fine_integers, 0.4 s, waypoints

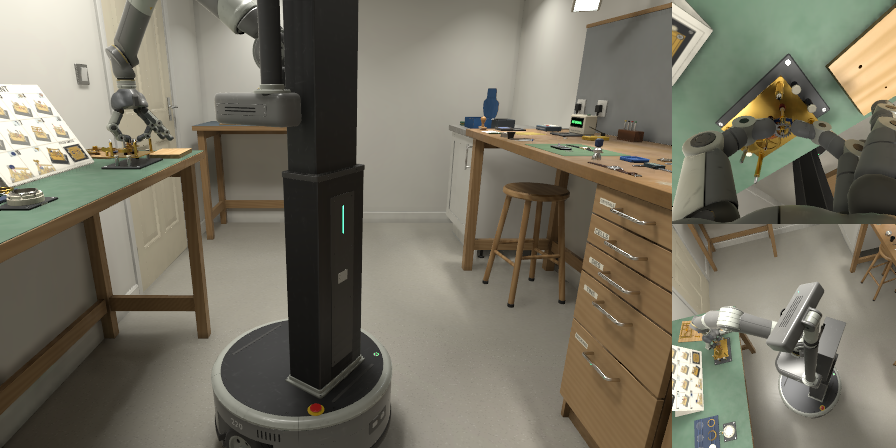R 645 124 958, 0 -1 -100, -14 -99 1, 18, tips 0 -22 158, 30 116 164, 0 19 160, -30 116 164. Base. Camera -832 959 1130, 56 -77 -30, -81 -59 0
64499,12384,95766,31268,-2154,23,1823,0,-2248,15769,3034,11559,16446,0,1905,16021,-3034,11576,16433,0,0,0

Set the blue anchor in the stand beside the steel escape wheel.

64528,12466,95592,31309,-2027,0,1464,0,-2039,15764,3034,11646,16369,0,1685,16008,-3034,11665,16356,1,0,0
